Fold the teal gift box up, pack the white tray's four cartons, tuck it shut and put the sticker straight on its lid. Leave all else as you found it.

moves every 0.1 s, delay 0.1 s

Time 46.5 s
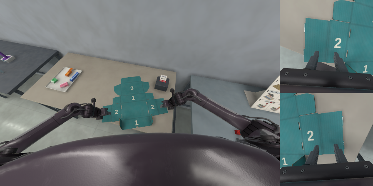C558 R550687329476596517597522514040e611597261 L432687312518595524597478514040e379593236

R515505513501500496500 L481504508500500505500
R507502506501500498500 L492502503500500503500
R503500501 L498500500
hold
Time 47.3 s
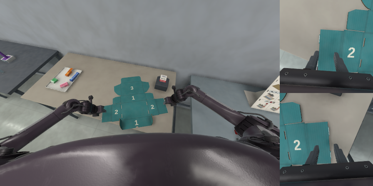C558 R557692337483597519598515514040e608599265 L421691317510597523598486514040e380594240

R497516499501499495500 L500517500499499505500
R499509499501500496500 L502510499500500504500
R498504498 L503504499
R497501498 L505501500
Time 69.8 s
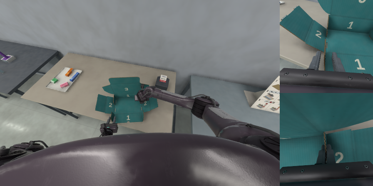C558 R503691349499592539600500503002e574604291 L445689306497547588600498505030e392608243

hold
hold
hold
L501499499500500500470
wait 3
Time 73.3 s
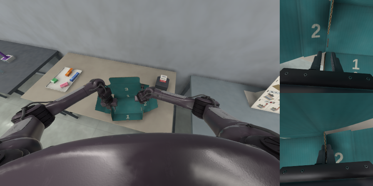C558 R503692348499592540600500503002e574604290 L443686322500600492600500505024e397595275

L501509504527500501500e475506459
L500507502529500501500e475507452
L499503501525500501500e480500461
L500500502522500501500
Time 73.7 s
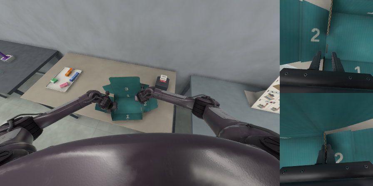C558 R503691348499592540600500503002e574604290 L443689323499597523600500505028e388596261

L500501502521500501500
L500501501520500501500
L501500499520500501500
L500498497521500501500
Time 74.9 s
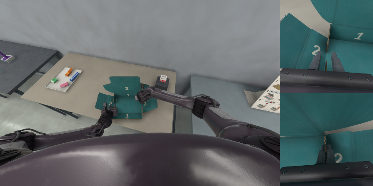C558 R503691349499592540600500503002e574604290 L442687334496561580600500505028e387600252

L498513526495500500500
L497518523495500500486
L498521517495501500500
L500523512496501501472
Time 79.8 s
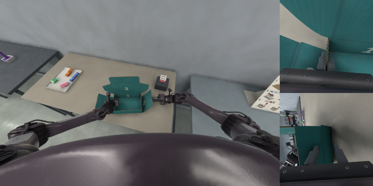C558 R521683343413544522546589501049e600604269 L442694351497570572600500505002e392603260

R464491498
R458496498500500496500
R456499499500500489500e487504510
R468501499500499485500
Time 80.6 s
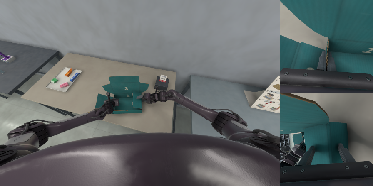C558 R498681343428565524567574502064e594607273 L441694351496570572600500505002e392603260

R494506499502501481500
R495507499502501481500
R495509498502501481500
R496512499502501482500
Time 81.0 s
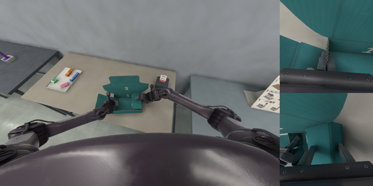C558 R497683343450582528585552502064e590607277 L442694351496570572600500505002e392603260

R496514499502501482500
R496517499503501483500
R497518499504501484480e478502511
R500520498505500485500
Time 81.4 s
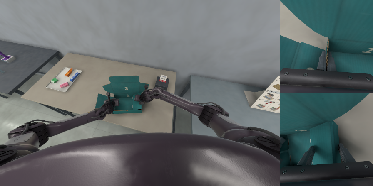C558 R496688343474591533596527502064e582608282 L442694351496570572600500505002e392603261

R502519499505500486462
R506517500504501488500
R510511500504501489460
R510507499503500492490
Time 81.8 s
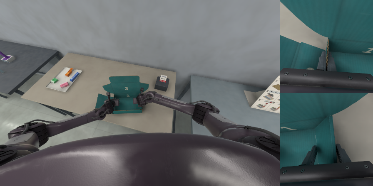C558 R498694343493592539600507502044e575609285 L442694351496570572600500505002e393603260

R508504499501499495490
R504502499500499498490
R503501499500500500490
R502500500500500501479
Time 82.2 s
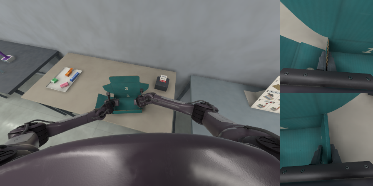C558 R502696343499591541600499503017e574609285 L442694351496570572600500505002e393603260

R500500499500500500500
hold
R497501500500501500497
R497504500
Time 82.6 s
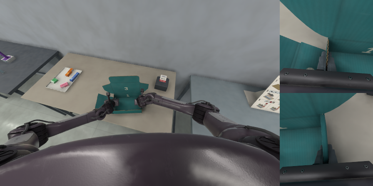C558 R502696342499591541600500503009e574609285 L441694351496569572600500505002e392603260

R497508500
R497512500
R497516500
R497520500
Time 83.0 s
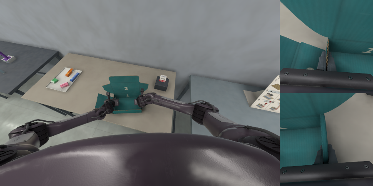C558 R502696344499591541600500503009e573609287 L441694353496569572600500506002e392603262

R497522499499501500506
R497520499
R497518499
hold
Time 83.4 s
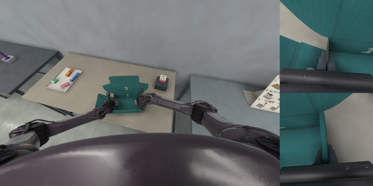C558 R502698344499591541600500503009e572609287 L441694353496570572600500506002e392603262

hold
R497508500501500500490
R497501500e500498503
R497499500
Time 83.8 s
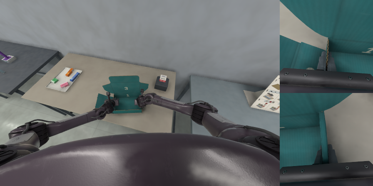C558 R502698343499592540600500503009e573609286 L441694352496570572600500506002e393603261

R496499500501500500500
hold
R496499499501500500506
R496503499
R497507500
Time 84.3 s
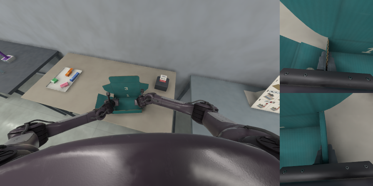C558 R502698342499592540600500503009e573609286 L441694351496569572600500506002e392603260

R497511500
R497515500
R498519500
R498522500
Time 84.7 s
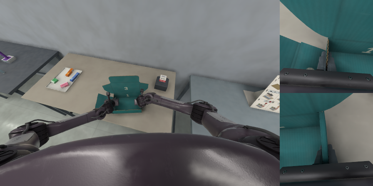C558 R501698344499592540600500503009e572609287 L441694353496569572600500506002e392603262

R498522499
hold
hold
R499521499501501500509
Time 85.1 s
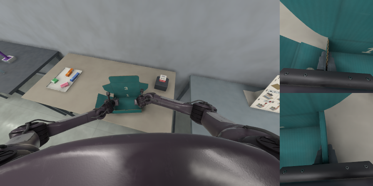C558 R501699344499592540600500503009e572609288 L441694353496569572600500506002e393603262

R500521499
R501521499
R502521499
R502521499
hold
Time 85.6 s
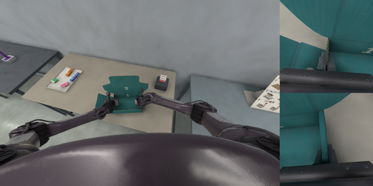C558 R502699344499592539600500503010e572609287 L441694353496569572600500506002e393603262

hold
hold
hold
hold
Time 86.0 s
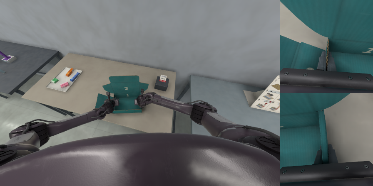C558 R502699344499592538600500503010e572610287 L441694353496569572600500506002e393603262

R503521500
hold
R503522500
hold
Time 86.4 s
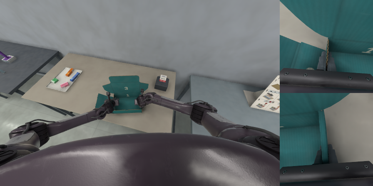C558 R502699344499592538600500503010e572610287 L441694353496569572600500506002e393603262

R504523500
hold
R504524500
hold
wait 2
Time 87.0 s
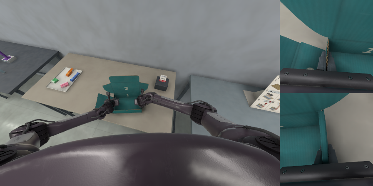C558 R502699344498592538600501503010e572610287 L441694353496569572600500506002e393603263

R505521500503500499490
R507518500
R508516500
R508513500
R508513500
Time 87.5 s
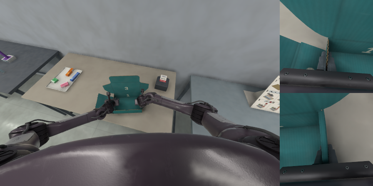C558 R503699343499593538600500503009e573610286 L442694352496570572600500505002e394603262

R508513500504500500500
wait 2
R508514500
R508516500
R508517501
R509519501
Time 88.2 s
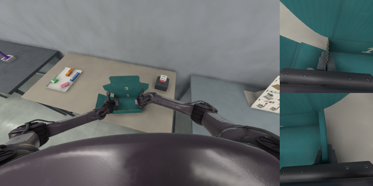C558 R503699343499593537600500503009e573610286 L442694352496569572600500505002e394603261

R509520500
R509521500
hold
hold
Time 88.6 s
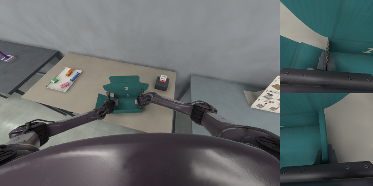C558 R503699344499593538600500503009e573610286 L442694353496569572600500505002e394603262

hold
R507518500504501500511
R504514500
R502510500
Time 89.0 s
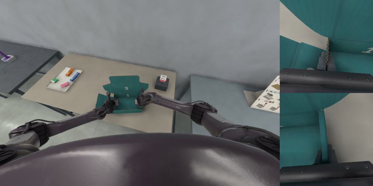C558 R503699343499593538600500503009e573610286 L442694353496569572600500505002e393603262

R500507500e500497503
R500503500
R500500500
R500497499
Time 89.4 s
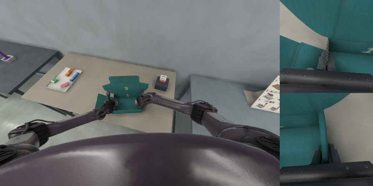C558 R502699343499592538600500503020e573609286 L441694352496569572600500505002e393603261

R500495499
R500496499
R501498500
hold
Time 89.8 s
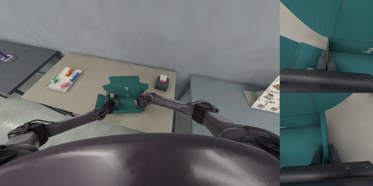C558 R502697342499592540600500503020e574609285 L442694351496569572600500505002e393603260

hold
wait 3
R502501499
hold
hold
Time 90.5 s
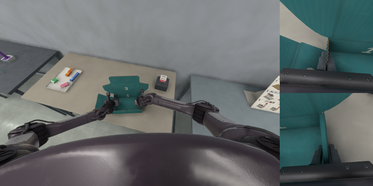C558 R502697342499591541600500502020e575609285 L442694351496569572600500505002e393603260

hold
L500500500500500500500
hold
hold
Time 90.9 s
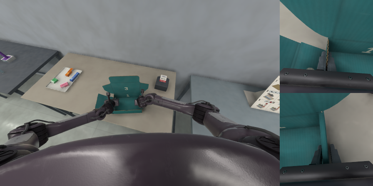C558 R503697342499591541600500502020e575609285 L442694351496570572600500505002e393602260

L501500498
hold
R501501499500500500488 L501500498501500500518
R500504501500499500500
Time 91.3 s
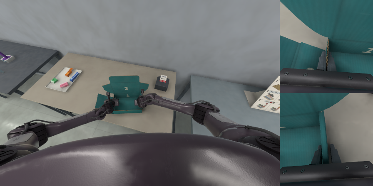C558 R503697341499591541600500502020e575609284 L442694351496570572600500506002e393602259

R500506502 L500498497498501499500
R501505501 L498489490490502496500
L495479484482503492500
R504504499 L495472480478503490500
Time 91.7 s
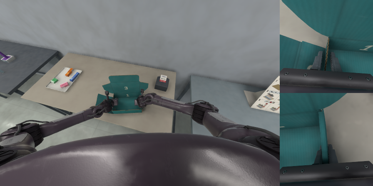C558 R502698343499592540600500503010e574609285 L441691348501577564600496504020e390600259

R507504497 L496468478476503490500e484475506
R512504493 L495466477477503489490
R520504488501499499500 L486463477482503486500
R527504483 L478463474488502483500
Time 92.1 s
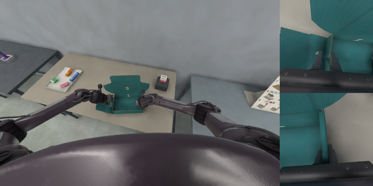C558 R505698341498592540600500503009e577609284 L439677339517592536598480503020e383590258

R531504479 L474467473493501482500
R532504478 L473478474496501481500
R531504480501499500500e526489493 L474500478499501479500
R528504484 L477523481500500480500
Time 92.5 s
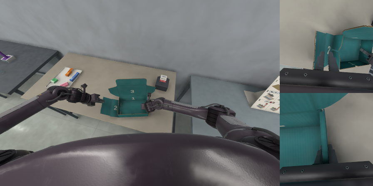C558 R517698333498591540600500504009e588607280 L427666329543586527589455504010e373576248

R521504489 L490545487501500483500
R514504493 L505555493501500487500
R509504496 L521546496501500488500
L529528499501500489500
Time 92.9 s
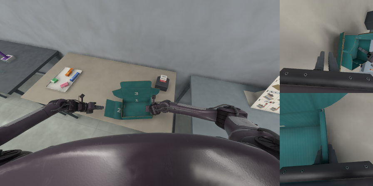C558 R524698329498591540600500505009e596603278 L425686324562573527575434504010e376583246

L525517499500500492500
L516509500500500495500
L507503500501500497500
hold
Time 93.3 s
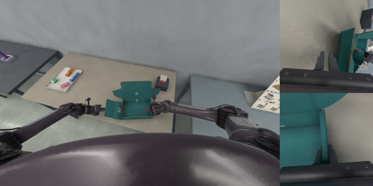C558 R524698329498591540600500504009e596603277 L433693324571565527567426503010e381593249

hold
L501499499
L504497500500500499525
L512488502499500495500
L520480503499500490540
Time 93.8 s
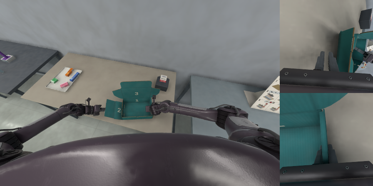C558 R524698329498591540600500504009e596603277 L433693324572564528566425503010e382593249

L522480502500499487540
L521483501501499486540e503505502
L523486501501500487540
L527488501501500489527
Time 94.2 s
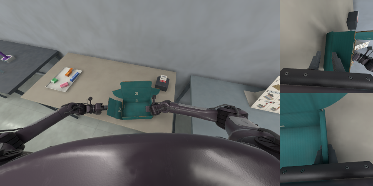C558 R524698329498591540600500504009e596603277 L442685325582550528552414503037e382594249

L533490500501500493500
L537492500
L543496501500500505500
L543499502499500512500
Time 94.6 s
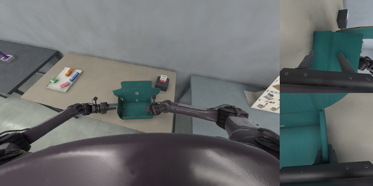C558 R524698329498591540600500504009e597603277 L455680326587541529542409502064e385598249

L530501501499500516500
R502504498 L515502500499500518500
L507504499500500519500
L506504499500499519500
